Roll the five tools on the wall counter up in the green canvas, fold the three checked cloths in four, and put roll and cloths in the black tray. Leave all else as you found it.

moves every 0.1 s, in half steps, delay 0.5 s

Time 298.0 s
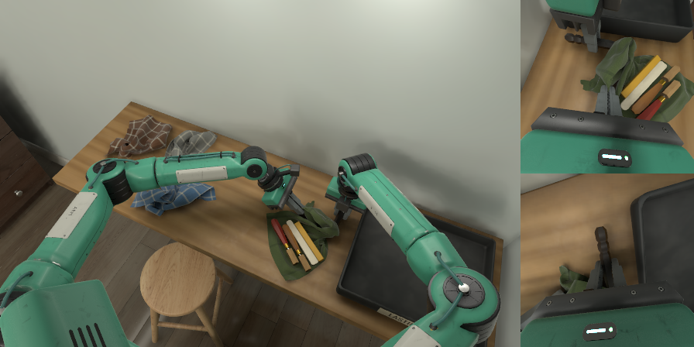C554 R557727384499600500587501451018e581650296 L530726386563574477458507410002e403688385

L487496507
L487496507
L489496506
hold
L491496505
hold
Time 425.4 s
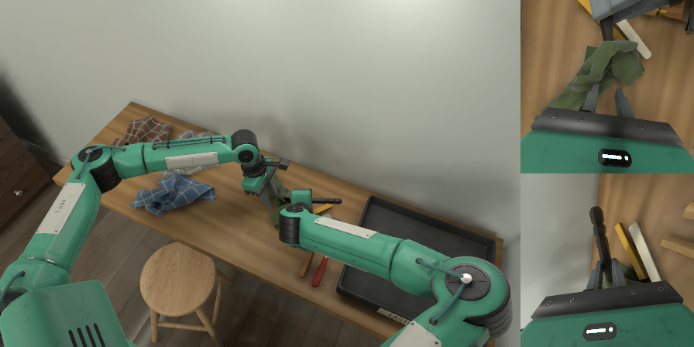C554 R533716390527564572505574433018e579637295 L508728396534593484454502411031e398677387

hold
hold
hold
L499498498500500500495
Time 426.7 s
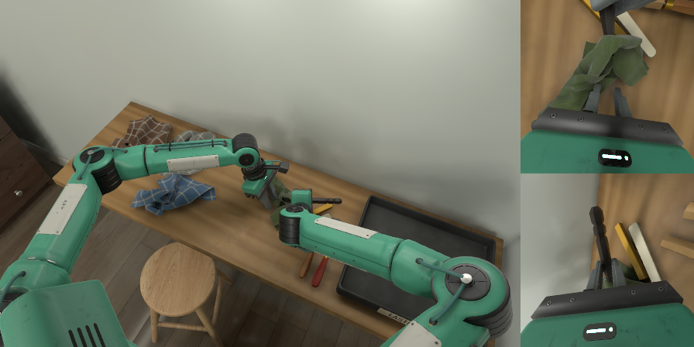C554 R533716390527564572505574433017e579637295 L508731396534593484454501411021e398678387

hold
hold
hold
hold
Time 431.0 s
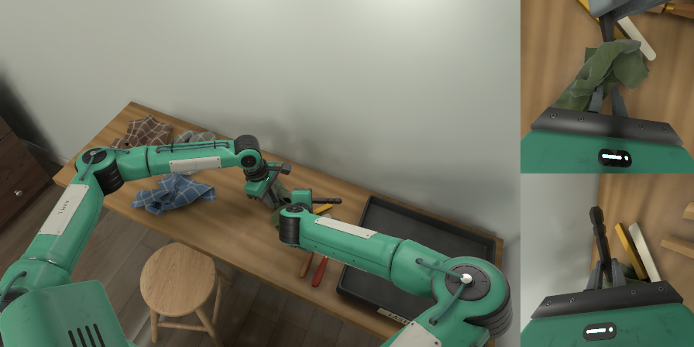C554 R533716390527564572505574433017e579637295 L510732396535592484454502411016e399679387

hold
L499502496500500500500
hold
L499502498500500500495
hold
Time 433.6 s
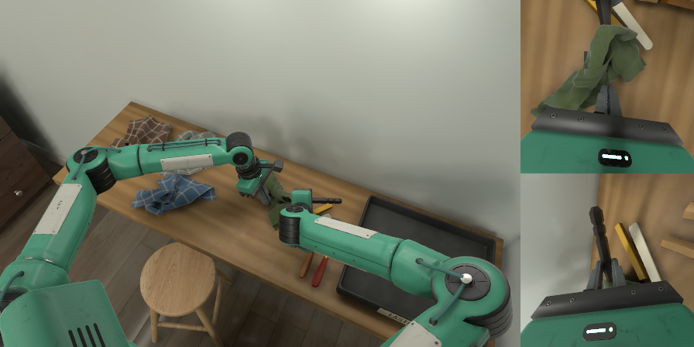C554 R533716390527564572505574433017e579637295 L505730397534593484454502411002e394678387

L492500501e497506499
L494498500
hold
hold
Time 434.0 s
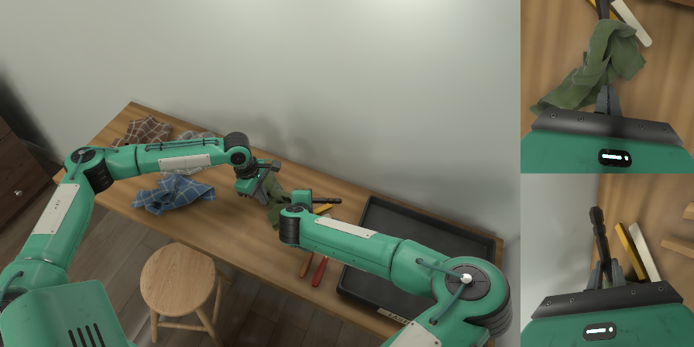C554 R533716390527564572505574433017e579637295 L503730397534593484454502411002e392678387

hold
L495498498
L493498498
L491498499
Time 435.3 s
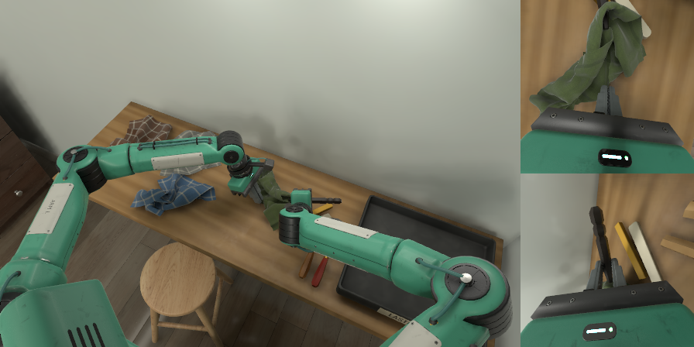C554 R533716390527564572505574433017e579637295 L499730398535592484454502411002e388678387

hold
hold
L494500500
L491500499
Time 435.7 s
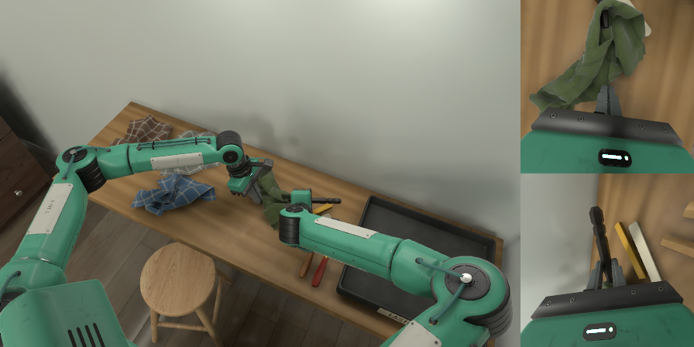C554 R533716390527564572505574433017e579637295 L498730398535592484454502411002e388678387

L489500500
L485500501
L486500503
L486500503
L488502502
L487502500
hold
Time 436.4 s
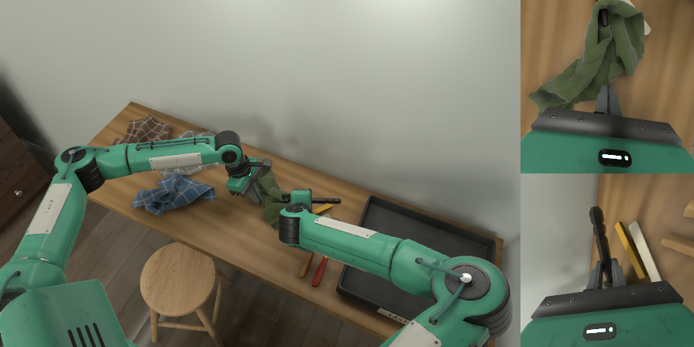C554 R532716390526564572505574433017e579637295 L497730398535592484454502411002e387678387

hold
hold
hold
L488504502
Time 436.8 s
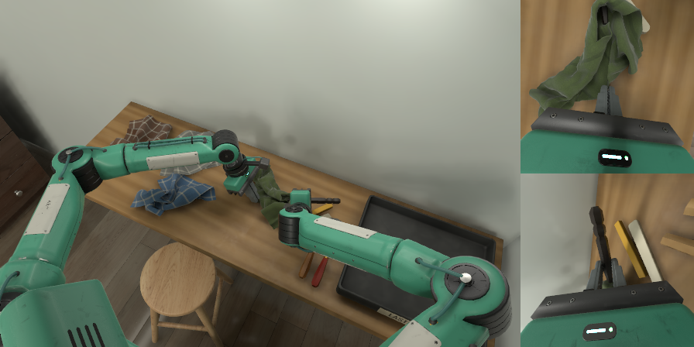C554 R532717390526564572505574433017e579637295 L496730398536592483454502411002e385678387

L486504503
L482504504
L482504504
L482504504
L480504505
hold
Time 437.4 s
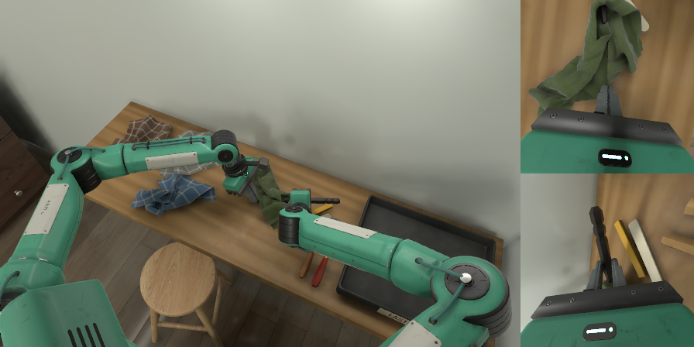C554 R532717390526564572505574433017e579637295 L495730398536592483454502411002e385678387

hold
hold
hold
hold
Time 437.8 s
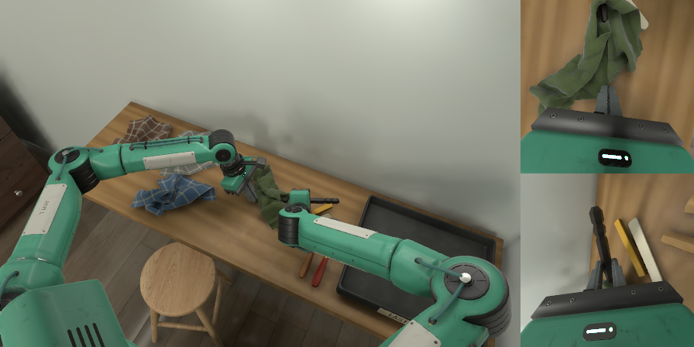C554 R531717390525564573505574433017e579637295 L494729398536592483454502411002e383678387

L484506503
L480506505
L479504505
L478504504
L478506504
L479506505
L479506505
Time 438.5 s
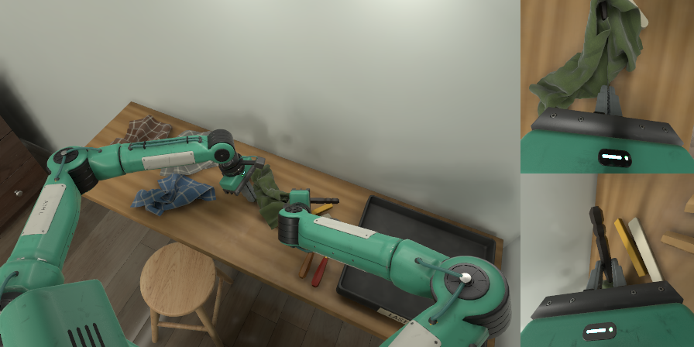C554 R531717390525564573505574433017e579637295 L493729399536592483454502411002e382678387

hold
hold
hold
hold
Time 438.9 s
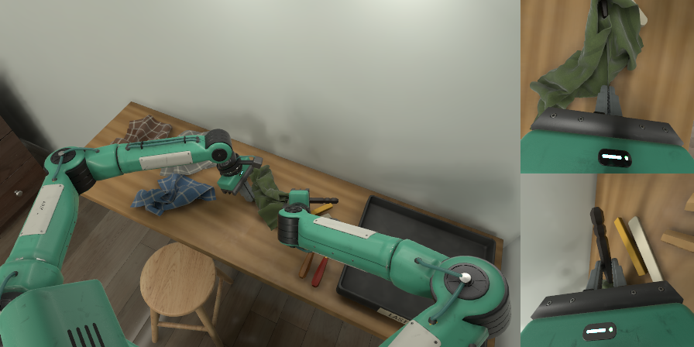C554 R531717390524564573505574433018e579637295 L492729399537591483454502411002e381678386

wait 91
R520494497497508497500
R520496495492512501500 L484504503
R520496495484516503500
R519496493480518505500 L485502505
R519494493479518505500e481478511 L485500505
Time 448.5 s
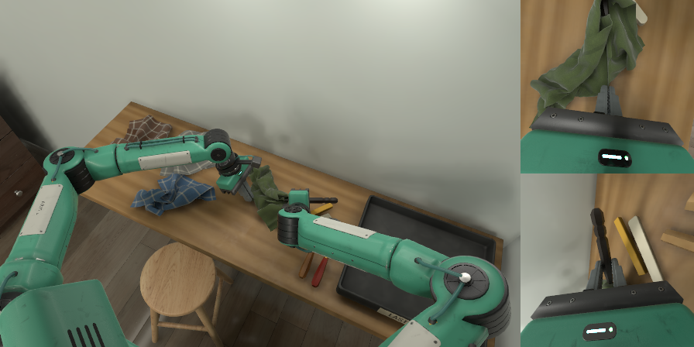C554 R531717390524564573505574433018e579637295 L492729399537591483454502411002e380678386

R516496492479518505500 L484500503
R516496492479518505500 L484500503
R516496492477518506500
R516496492477518506500 L487500505
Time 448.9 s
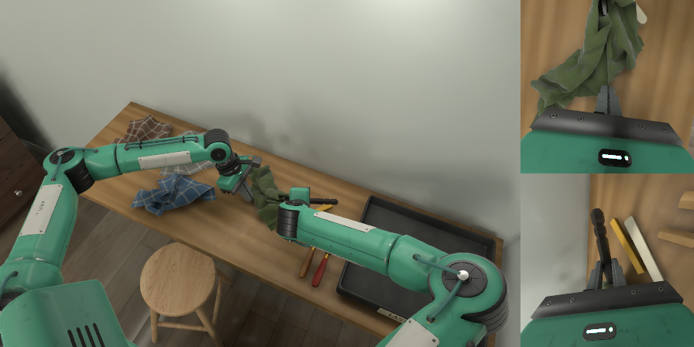C554 R531717390526572564497567426018e577635297 L492729399537591483454502411002e380678386

R516496490477518506500 L484500503
R513496489477518506500 L484500503
R513496489479518505500 L486500503
R514498491483522506500 L487500505
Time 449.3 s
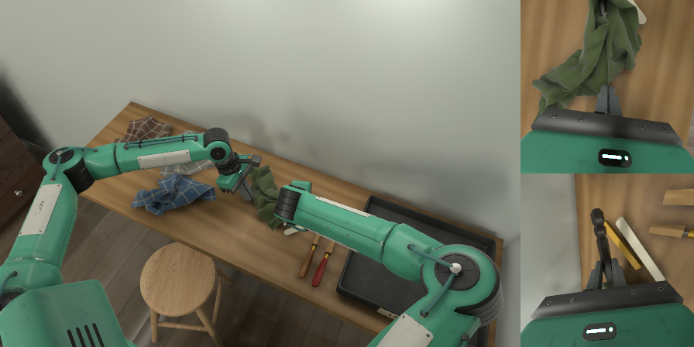C554 R531717389526582551487556418018e574633298 L491728399537592483454502411002e380678386

R514498491487526507500 L487498505
R512498492491526505500 L487498505
R512496492491526505500 L486498503
R511496490489528506500 L488498502
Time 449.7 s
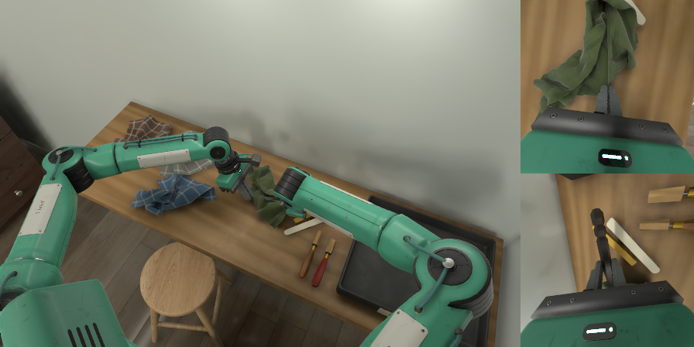C554 R531717388524591533473538412018e572633301 L491727399536592483454502411002e380677386

R509496490490528508500 L489498504
R509498490492528507500 L489498504
R509498490491528505500 L488498502
R507496489491528505500 L488498502
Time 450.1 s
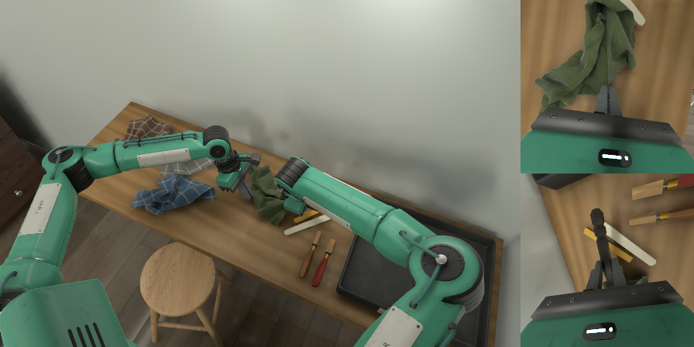C554 R530718387522595523459530414018e571634303 L491726399536592483454502411002e380677387

R505496490492528507500e491504510 L489496504
R507496489490528508500 L491496503e503492501
R507496489490528508500 L490496501e503492501
R505496490492528507500 L490496501e503492501
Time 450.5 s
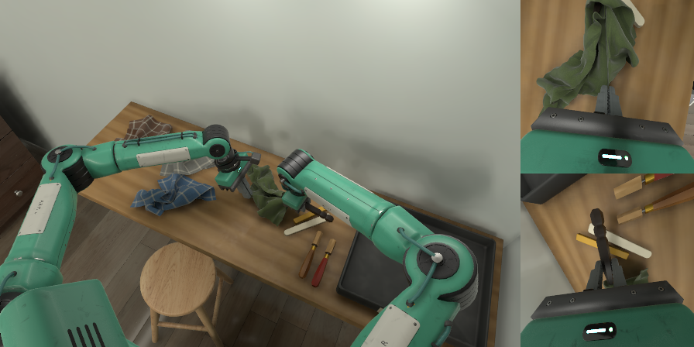C554 R530718386518598513442521422018e570636304 L491726399536592483454502411002e380677387

R503498490492528507500 L490498501
R503498490491526505500 L491498503
R505498490491522505500 L490498501
R506498492495518504500
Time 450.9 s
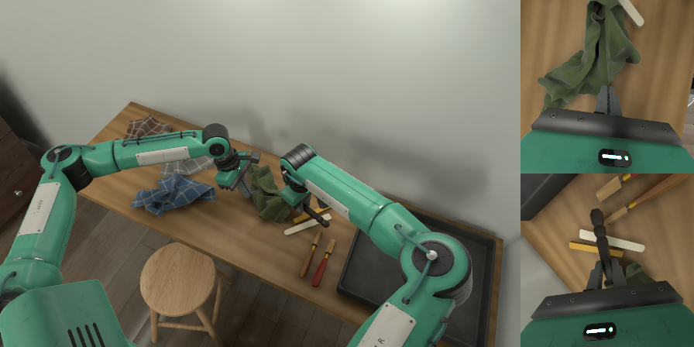C554 R529718384513599503428511432018e569637305 L491725399536592483454502411002e380676387

R504496494496514501500 L494498500
R504496494
hold
hold
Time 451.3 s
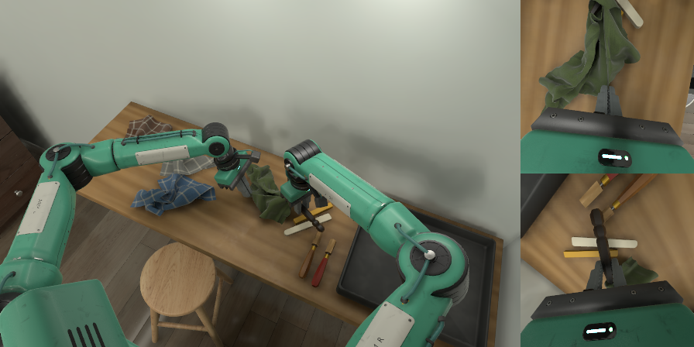C554 R527718383506600495417503445018e568639306 L490724399536592483454502411002e380675387

hold
hold
hold
L492500501
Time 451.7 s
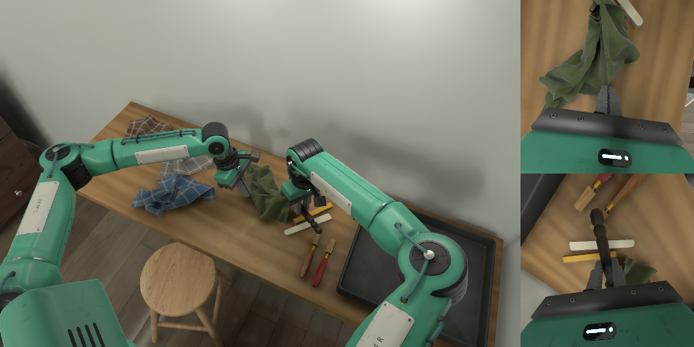C554 R527718382504600492413500450018e568639307 L490724399535592484454502411002e380675387

L490500501
L488500502
L489500504
L489500504
L488502502
L488502502
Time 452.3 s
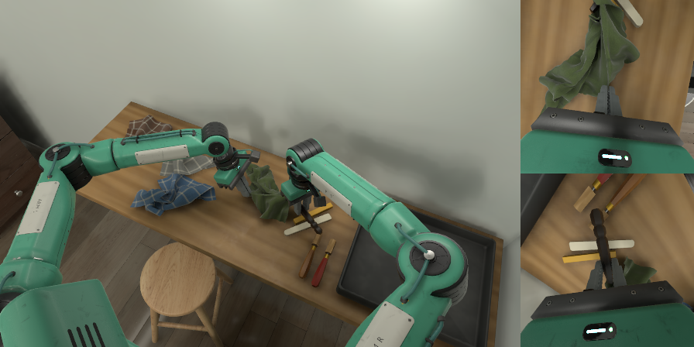C554 R527718382504600492413500450018e568639307 L490724399535592484454502411002e379675387

hold
hold
hold
L490500501
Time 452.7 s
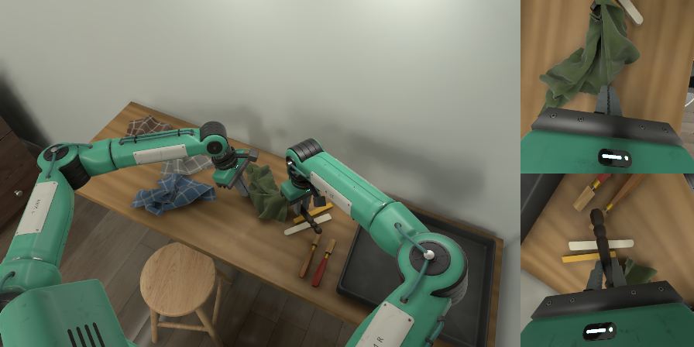C554 R527718382504600492413500450018e568639307 L489724400535592483454502411002e379675387

L486500503
L484500503
L484502503
L484502503
L484502503
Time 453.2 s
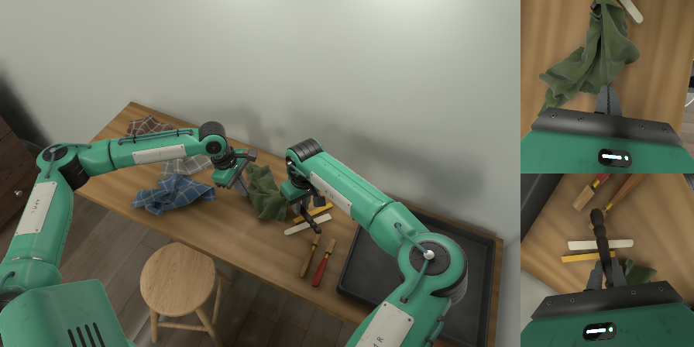C554 R527718382504600492413499450018e568639307 L488724400536592483454502411002e378675386

hold
hold
hold
hold
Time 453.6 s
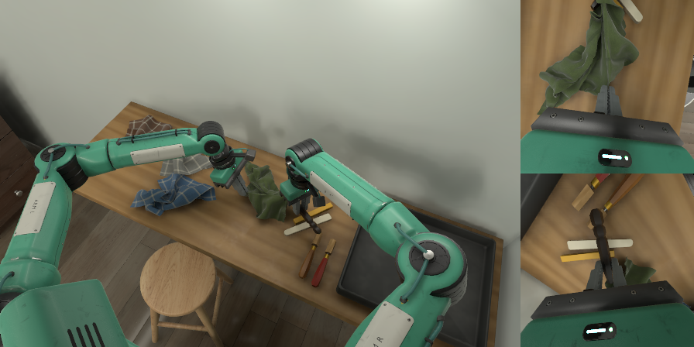C554 R526718382503600493414499450018e568640307 L487723400536592483454502411002e377675386

L485502505
L480502505
L480502505
L480502505
L485500505
L485500505
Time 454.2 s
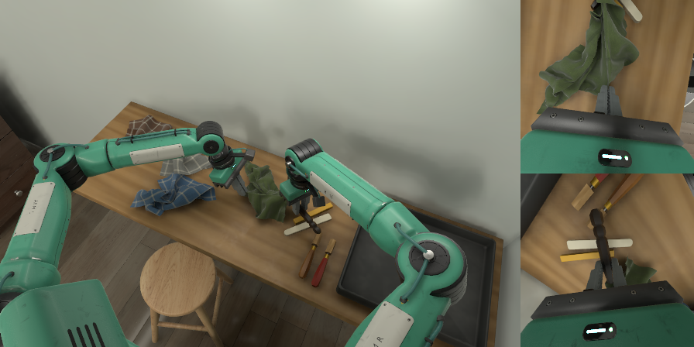C554 R526718382503600493414499449018e568640307 L487723400536592483454502411002e377675386

hold
L486502503
hold
hold
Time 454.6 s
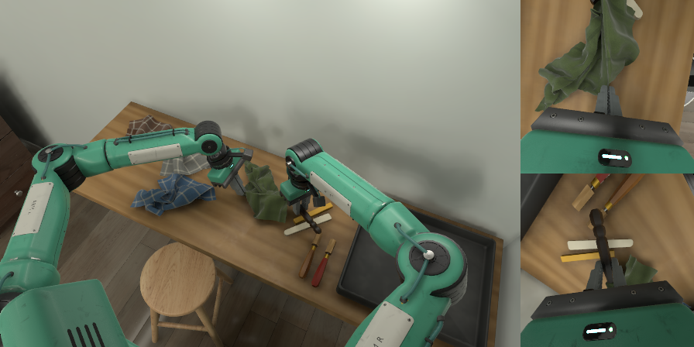C554 R526718382504600493414499450018e568640307 L485724401536592483454502411002e375675386

hold
hold
hold
hold
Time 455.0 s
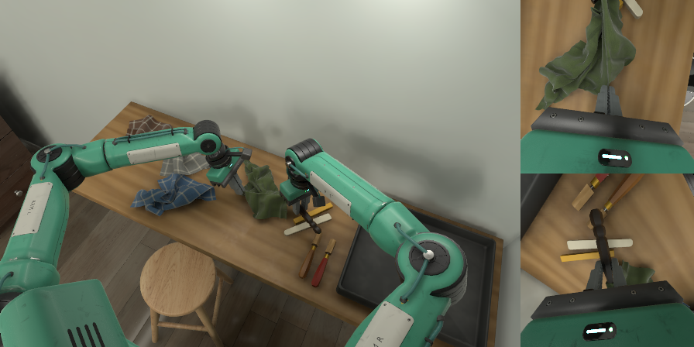C554 R526718382503600493414499450018e568640307 L485724401536592483454502411002e375675386

hold
hold
hold
hold
